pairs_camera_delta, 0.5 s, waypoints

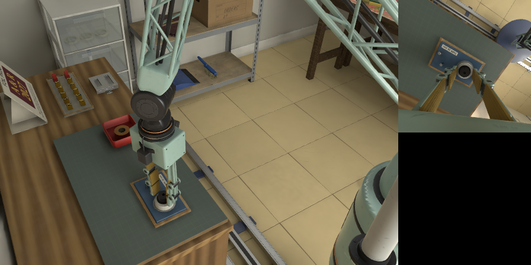R -104 172 1068, 0 75 66, 79 41 -46, 52. Camera 921, 0 -75 -67

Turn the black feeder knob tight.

position x=+0 y=-42 z=-38
